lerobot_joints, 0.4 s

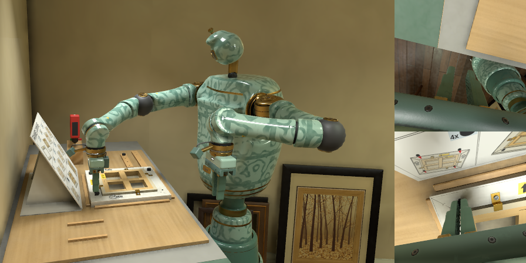R joints 91 -4 -107 37 -106 91 24, 597 -32 943, 0 0 -100, -18 -98 0, 4. L joints 81 84 -73 123 -127 114 -8, 357 391 1045, 0 0 -100, -16 -99 0, 21. Torso joints 367. Base. Camera 925 1207 1450, -50 -84 -22, -86 50 5
{"right_j1.pos": 91.1, "right_j2.pos": -4.1, "right_j3.pos": -107.2, "right_j4.pos": 36.6, "right_j5.pos": -106.0, "right_j6.pos": 90.8, "right_j7.pos": 23.6, "right_grip.pos": 4, "left_j1.pos": 80.9, "left_j2.pos": 83.9, "left_j3.pos": -73.0, "left_j4.pos": 123.0, "left_j5.pos": -127.3, "left_j6.pos": 113.7, "left_j7.pos": -7.7, "left_grip.pos": 19, "t1.pos": 366.7, "forward.pos": 0.0, "left.pos": 0.0, "turn_left.pos": 0.0}

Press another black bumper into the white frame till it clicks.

{"right_j1.pos": 88.9, "right_j2.pos": -5.9, "right_j3.pos": -107.4, "right_j4.pos": 32.3, "right_j5.pos": -105.9, "right_j6.pos": 89.9, "right_j7.pos": 21.6, "right_grip.pos": 6, "left_j1.pos": 80.9, "left_j2.pos": 83.5, "left_j3.pos": -73.1, "left_j4.pos": 122.4, "left_j5.pos": -127.5, "left_j6.pos": 113.8, "left_j7.pos": -7.9, "left_grip.pos": 19, "t1.pos": 366.5, "forward.pos": -0.1, "left.pos": -0.1, "turn_left.pos": 0.0}
